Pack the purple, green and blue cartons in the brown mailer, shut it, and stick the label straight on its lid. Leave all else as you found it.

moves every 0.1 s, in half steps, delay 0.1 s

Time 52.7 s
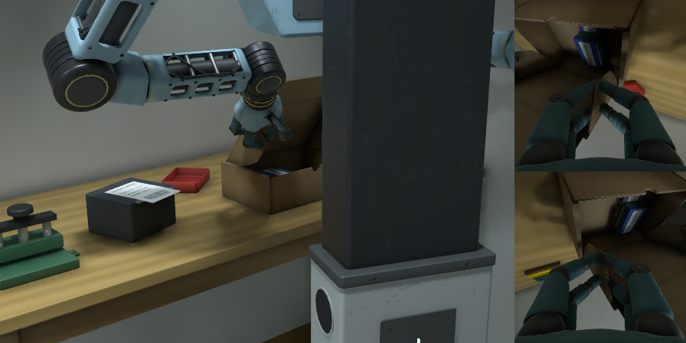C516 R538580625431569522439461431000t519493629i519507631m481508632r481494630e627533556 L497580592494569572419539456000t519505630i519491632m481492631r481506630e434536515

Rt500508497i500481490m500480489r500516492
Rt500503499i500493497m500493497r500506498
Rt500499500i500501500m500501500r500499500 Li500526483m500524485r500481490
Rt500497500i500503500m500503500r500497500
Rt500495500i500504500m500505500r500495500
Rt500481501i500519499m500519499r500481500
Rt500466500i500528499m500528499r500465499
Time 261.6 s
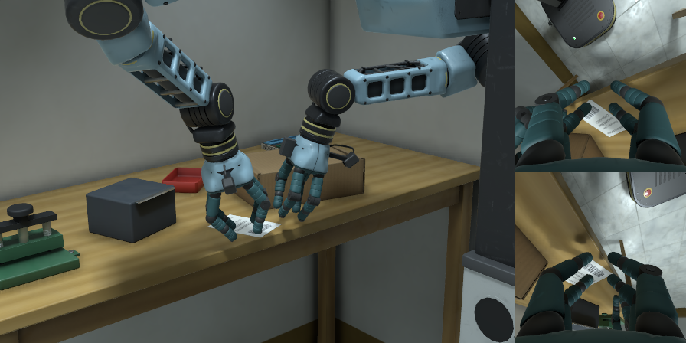C516 R512606560467594501525510404020t519482631i519518631m481518631r481482631e604542576 L491606539522597513403523496027t519522631i519479631m481479631r481521631e453506477

R511496514530464510500 L520504497493542520500
R512496516530466510500 L523508508494542519500
R511498514528468511500 L525510514494542519500
R511498512527470510500 L525512516494540519500
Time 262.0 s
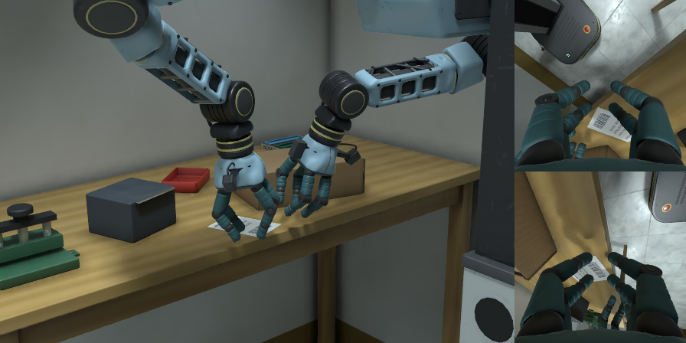C516 R514605563460591511544529415020t519482631i519518631m481518631r481482631e607540579 L494607539513599504403512520027t519522631i519479631m481479631r481521631e454507484

R508500507522476509500 L522510513495534516500
R504500502516482505500 L517510512495528514500
R502502499512486503500 L514510509497518510500
R500502497511488504500 L510514507499510506500
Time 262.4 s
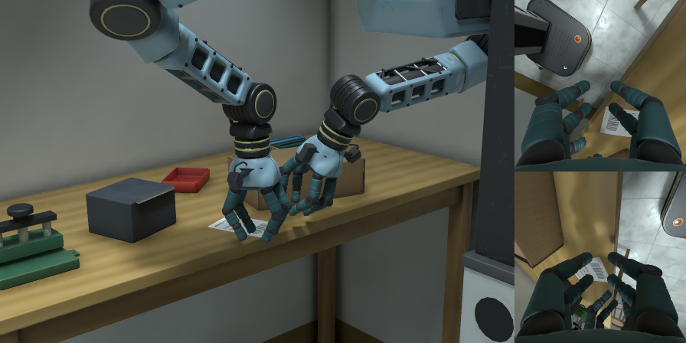C516 R514605564454587516553541426020t519482631i519518631m481518631r481482631e609539581 L497609541504600500408503539027t519522631i519479631m481479631r481521631e457508493

R500502497511488504500 L507512502500504503500
R501502494510488503500
R501502494510488503500
R499504496510490503500
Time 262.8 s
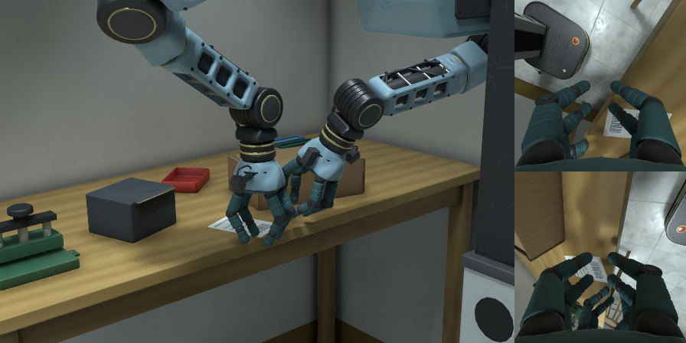C516 R514606564451586518558547433020t519482631i519518631m481518631r481482631e610539581 L498611542502600499409502542027t519522631i519479631m481479631r481521631e459510495

R499504496511490504500
R501504494510488503500
R501502494510488503500
R500502497510488503500
